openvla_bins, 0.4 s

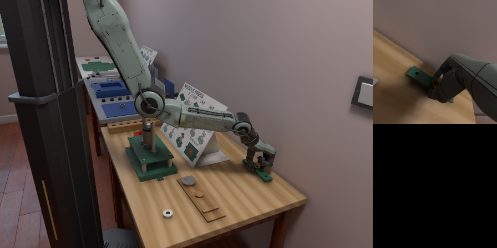R 303 188 1120, -3 91 40, 93 -12 34, 17, tips 20 30 149, 21 79 150, 8 52 85, -13 48 76. Base. Camera 1397, 3 -91 -40

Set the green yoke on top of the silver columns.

128 81 109 130 113 117 4 128 128 128 128 127 128 128 128 124 128 128 125 128 128 128
